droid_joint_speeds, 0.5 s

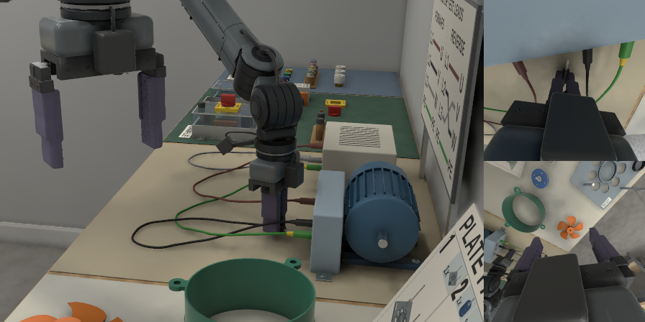R joints -12 -8 13 122 -17 -108 26, 340 -280 303, 0 0 -100, -42 -91 0, 94. L joints -6 9 -25 71 -12 -61 36, 315 160 26, 2 0 -100, -1 -100 0, 11. Torso joints 787. Base. Camera 754 -745 513, -46 82 -35, 87 49 1

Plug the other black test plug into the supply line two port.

[0.00, 0.00, 0.00, 0.01, 0.00, -0.01, 0.00, 0.00, -0.34, 0.05, 0.44, 0.66, -0.32, -0.35, 0.08, 1.00, -0.003, 0.000, 0.000, 0.000]
